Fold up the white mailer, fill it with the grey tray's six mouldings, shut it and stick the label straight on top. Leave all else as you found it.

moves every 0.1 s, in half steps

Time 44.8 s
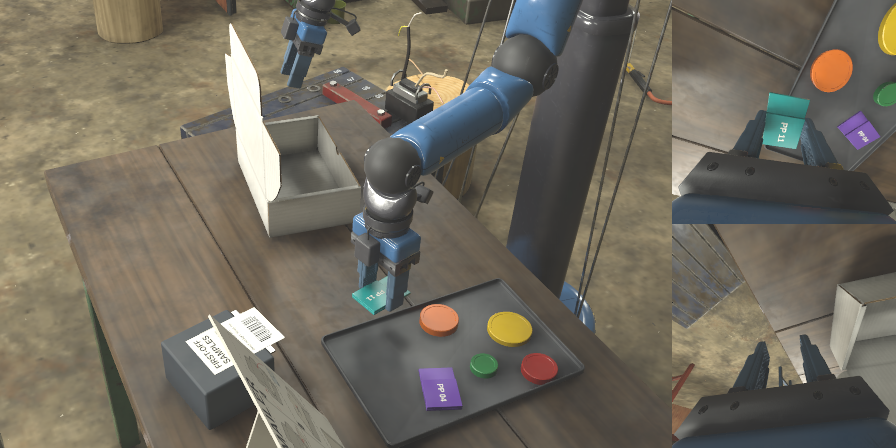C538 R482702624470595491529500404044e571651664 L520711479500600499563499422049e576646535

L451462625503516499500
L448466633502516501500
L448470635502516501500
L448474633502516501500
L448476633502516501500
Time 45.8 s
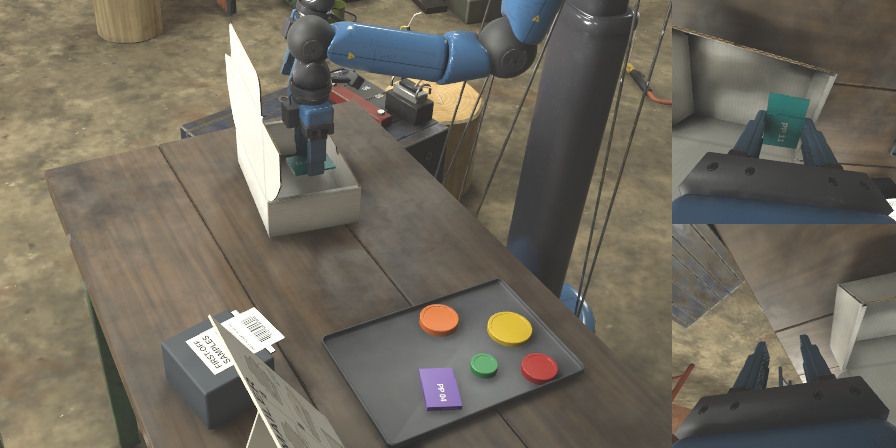C538 R482702624470595491529500404044e571651664 L493702547500600499537499407049e573648556

L460520603502516501500
L471564573502512501500
L483604543
L492606520
L498582506499502502510
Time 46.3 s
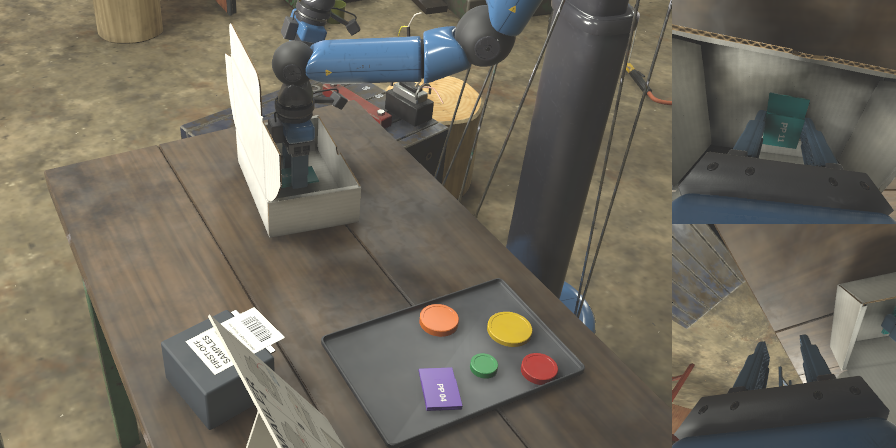C538 R482702624470595491529500404044e571651664 L486720564501600500530500404049e564645560

L502544501
L500512500
hold
L502500501
hold
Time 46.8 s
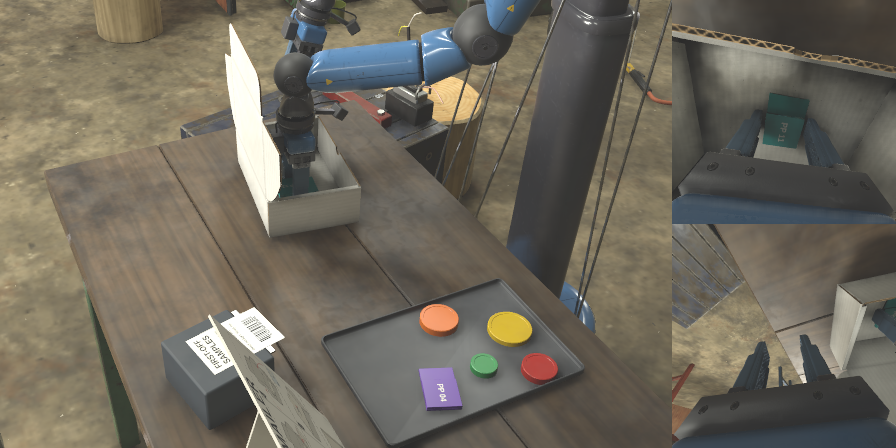C538 R482702624470595491529500404044e571651664 L487726565500600500529500404059e563645560

hold
hold
L500476500
L500448500
L502412494500496500500
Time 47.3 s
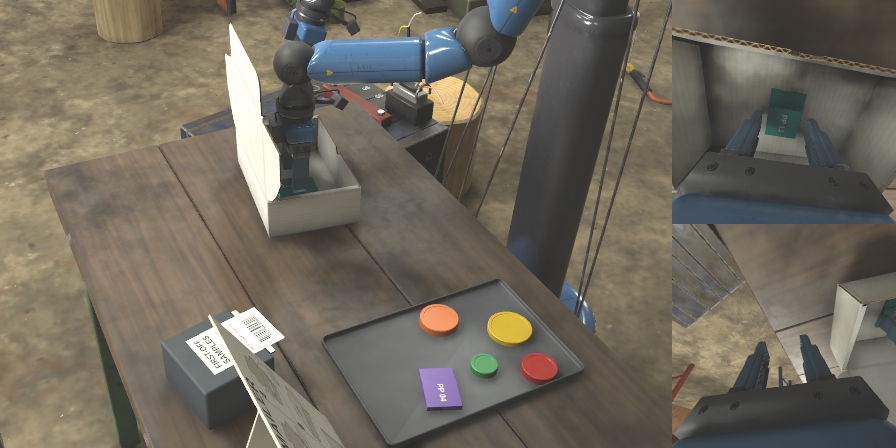C538 R482702624471595491529500404044e571651664 L487718564500600500529500404059e565645560

L510390482500492500500
L524412451500484500500
L538450420501474498503
L547478397501466498500
L553494383500462500500
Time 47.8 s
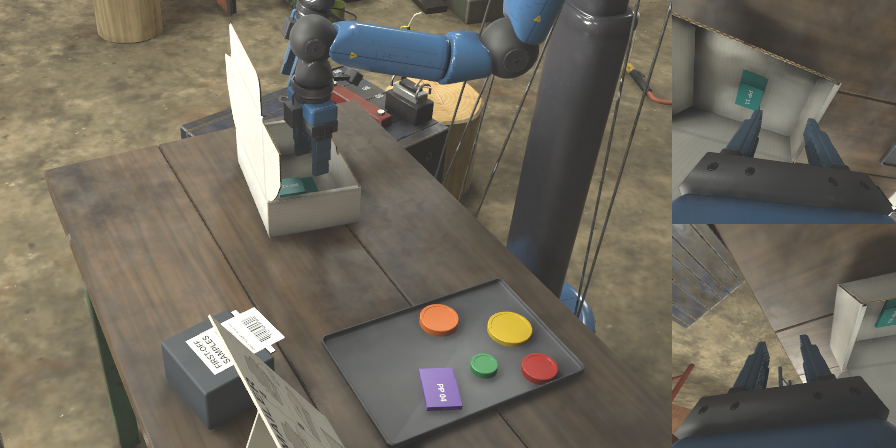C538 R482702624470595491529500404044e571651664 L494701548499600500547500412059e574648556

L558500376500460500500
L559502378500460500500
L558504380499460497500
L556508379499460497500
L554510381498462499500
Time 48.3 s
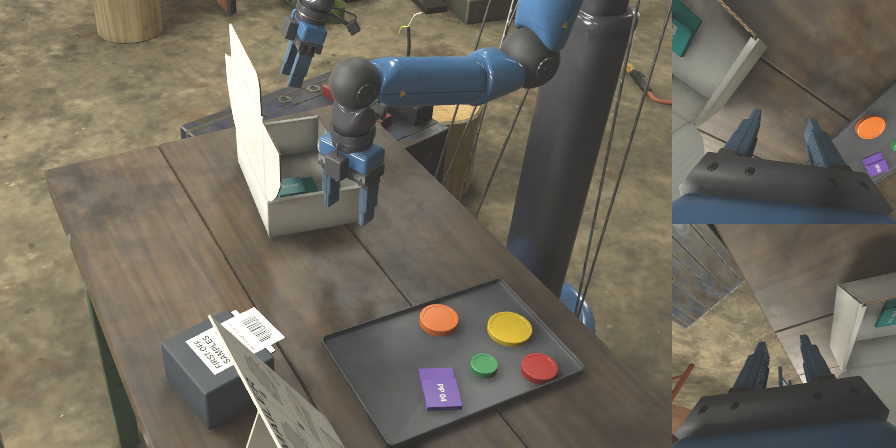C538 R482702624470595491529500404044e571651664 L511703511500600501578501438062e581650550

L554512381498462499503
L556514381498460499500
L556516379498460499504
L555516379498462499500
L554516381498462499500
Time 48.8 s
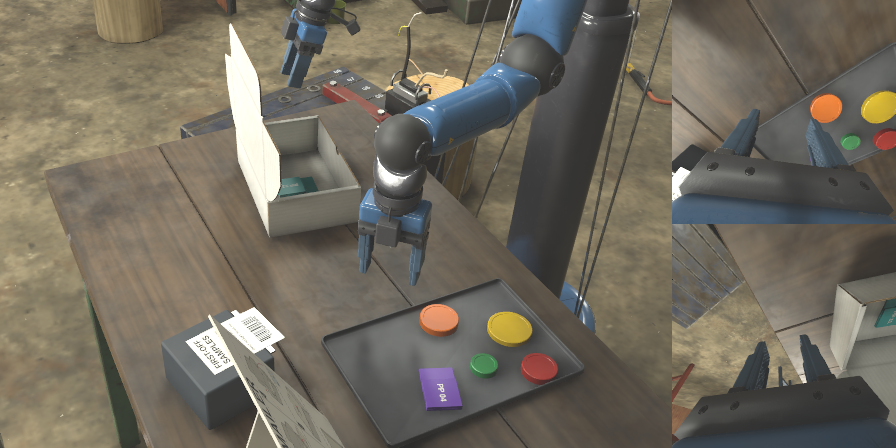C538 R482702624470595491529500404044e571651664 L526707479500600500596501470066e580648540

L556518381498460499500
L556520381500460500500
L554520381500462500500
L552518388498464499500
L534510431498478499503
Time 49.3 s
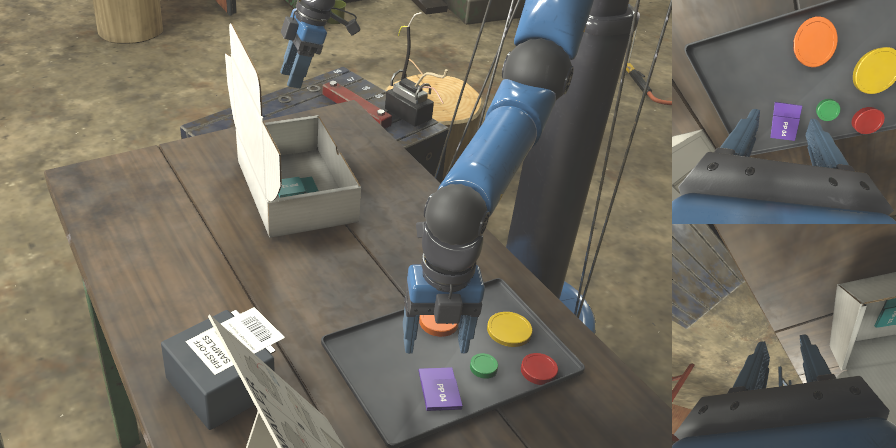C538 R482702624470595491529500404044e571651664 L540712450499600501600501503066e577640519

L512502476498492499500
hold
hold
L499498502498500499503
L500500500
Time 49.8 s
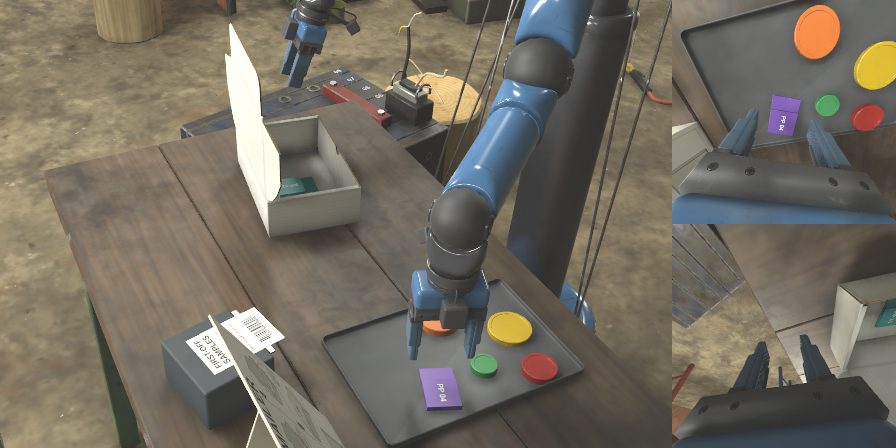C538 R482702624470595491529500404044e571651664 L541712447500600500600500506069e577639518

hold
hold
hold
hold
hold
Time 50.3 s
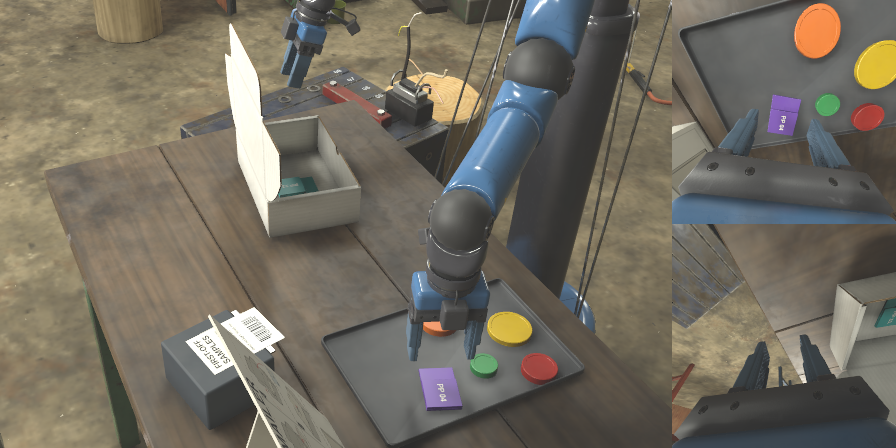C538 R482702624470595491529500404044e571651664 L541712447500600500600500506069e577639518

hold
hold
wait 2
L503532484500500500497
L506564468500498500500
L506562475
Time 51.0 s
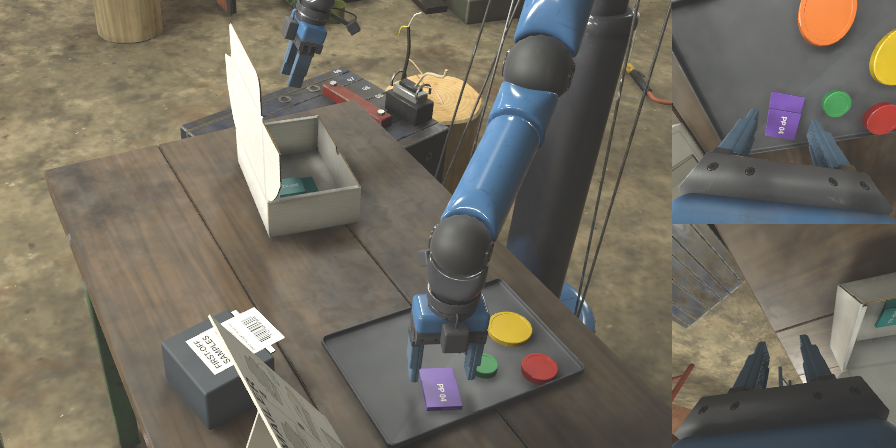C538 R482702624470595491529500404044e571651664 L542719444500600500600500507069e575635512

L504548489
L501528498
hold
hold
L501500503500500500468
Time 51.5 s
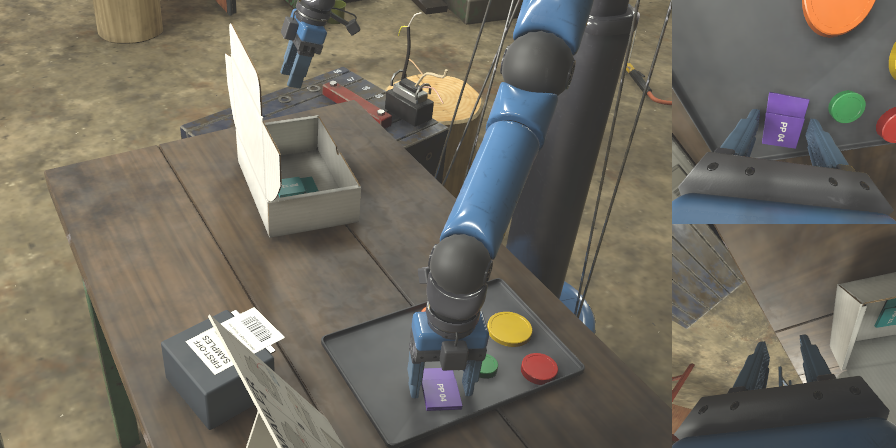C538 R482702624470595491529500404044e571651664 L542726443500600500600500507059e573632507

L500500500
hold
hold
hold
hold
L493472515500508500500
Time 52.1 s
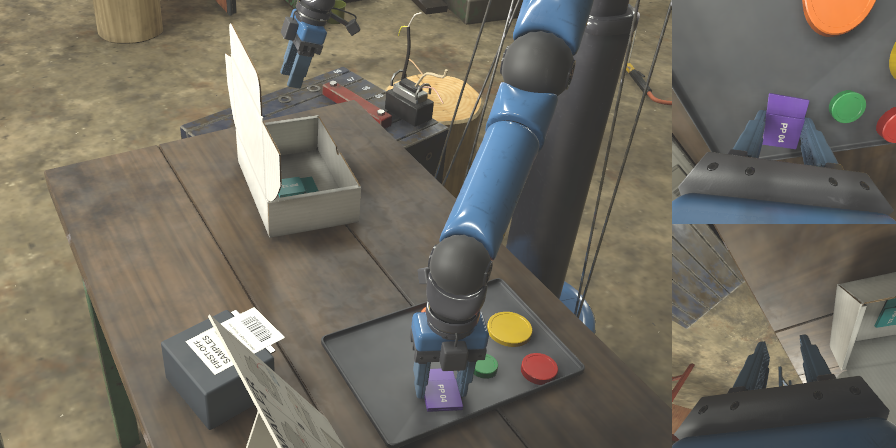C538 R482702624470595491529500404044e571651664 L542726442500600500600500507049e573632507

L487444529500516500500
L480442552500522500500
L469454574500530500500
L458466594502536501500
L453470605502536501500
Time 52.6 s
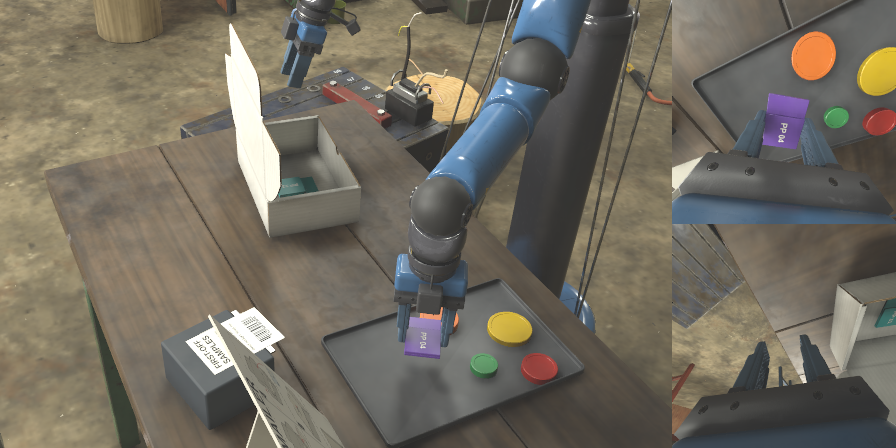C538 R482702624470595491529500404044e571651664 L535713459499600499599500483049e577643526

L448472614501536498500
L446472619501536498500
L444474625502534501500
L443476629502534501500
L443480631502536501500
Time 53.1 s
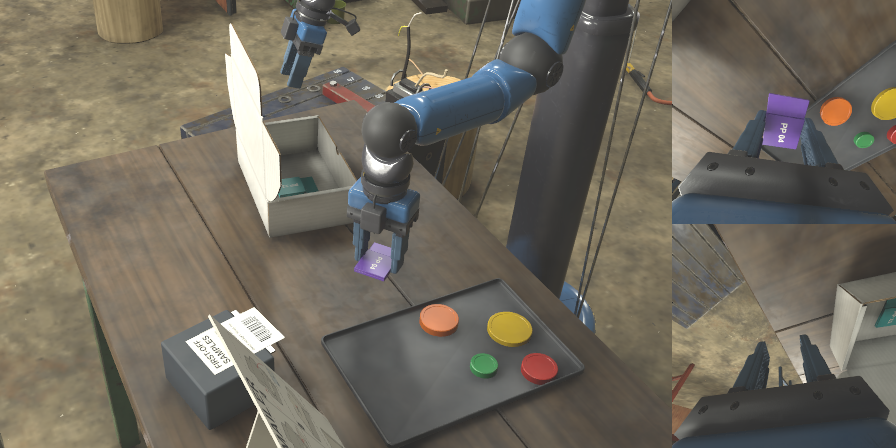C538 R482702624470595491529500404044e571651664 L521706488500600499589500455049e580649544

L441482630502536501500
L442484626502536501500
L445484621502536501500
L445490621502536501500
L445496621502536501500
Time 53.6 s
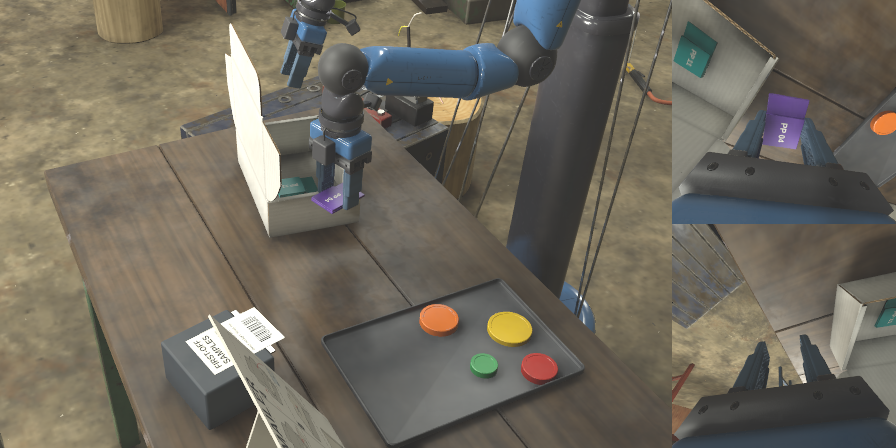C538 R482702624470595491529500404044e571651664 L504701526500600499566500425049e580649552

L445500621502536501500
L446500619502536501500
L448502614502536501500
L451506604500534500500
L463542579500528500500
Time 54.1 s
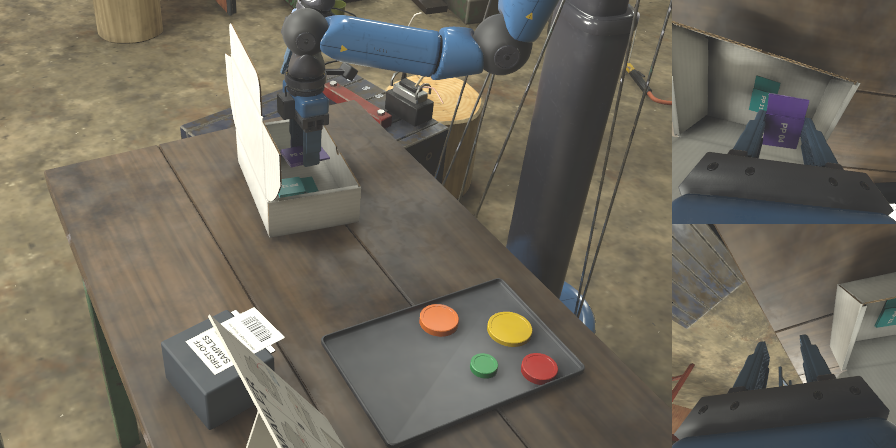C538 R482702624470595491529500404044e571651664 L490702558500600499537499407049e570647558

L476590551502518501500
L488602526502508501500
L495584509501502503510
L500552500
hold
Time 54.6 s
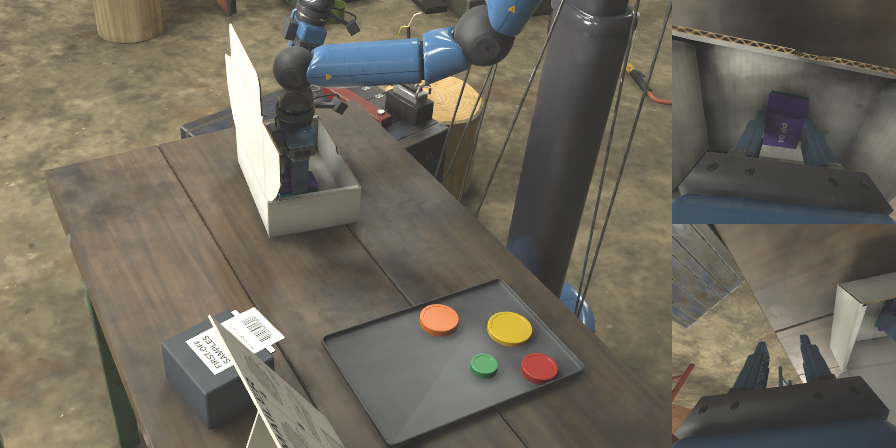C538 R482702624470595491529500404044e571651664 L486724565500600500529500404053e564645560

hold
L502500501
hold
hold
L500476500
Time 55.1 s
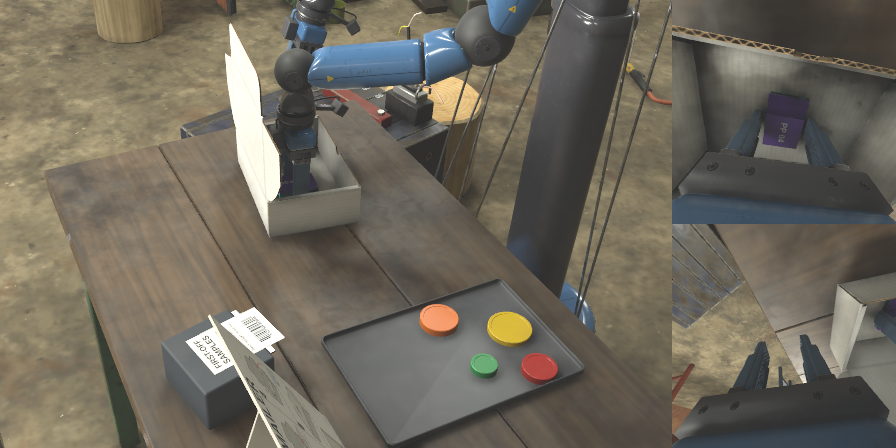C538 R482702624470595491529500404044e571651664 L487724565499600500529500404059e564645560

L500448500
L504414493500496500500
L517394478501488498503
L535418448501472498500
L555460419501456498506
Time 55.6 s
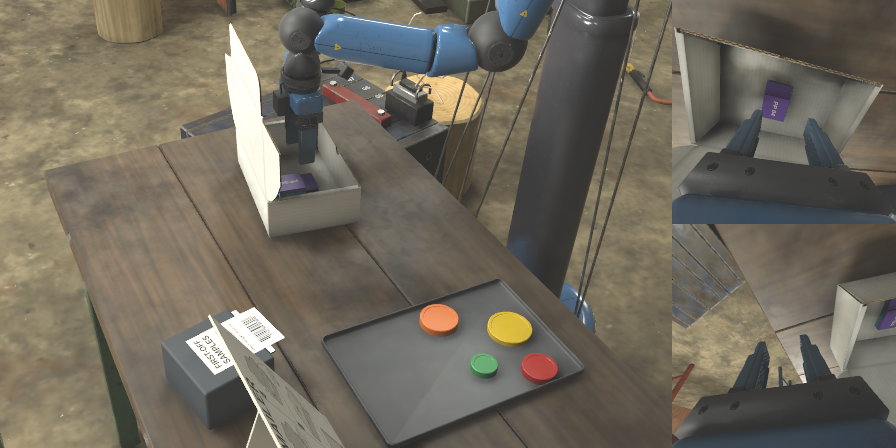C538 R482702624471595491529500404044e571651664 L490703559499600500539501408059e571647558

L568488397501446498500
L575498387498442499508
L578502384498440499500
L577502386501442498503
L577506388501442498500
